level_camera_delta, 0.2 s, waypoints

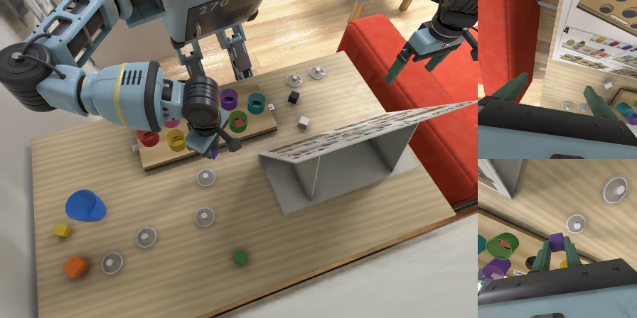R -76 641 319, 0 100 0, -49 0 -87, 26. L 426 540 483, -1 100 0, -94 -1 -34, 110. Base. Camera 732, -1 91 41, 100 1 0

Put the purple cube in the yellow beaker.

R453484522501510501474 L500500500
